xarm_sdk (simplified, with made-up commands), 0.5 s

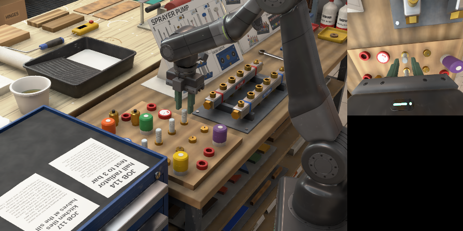R 482 -223 78, 0 0 -100, -92 38 0, 33. Base. Camera 230 1045 846, 19 -83 -53, -97 -22 0
arm.set_servo_cartesian([482.2, -222.8, 78.3, 179.9, -0.1, -112.5])
arm.set_gripper_position(255)
base.move(0.0, 0.0, 0.0)

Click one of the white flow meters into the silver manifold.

arm.set_servo_cartesian([481.3, -222.1, 41.5, 179.7, -0.1, -112.5])
arm.set_gripper_position(70)
